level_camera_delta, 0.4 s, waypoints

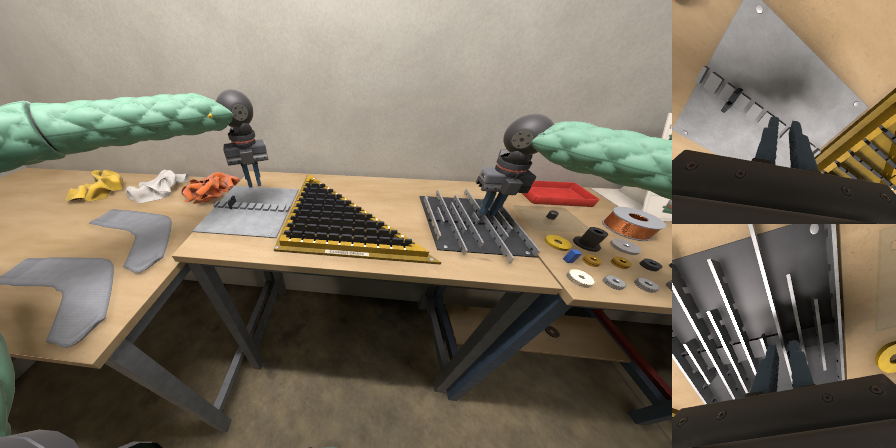R 435 373 520, 1 100 0, 99 -1 -11, 16. L -257 341 629, 0 100 0, 94 0 35, 15. Base. Head 6 39. Camera 414, 0 63 78, 100 0 0

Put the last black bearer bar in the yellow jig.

R499499500 L435511478500544500500 B500500500
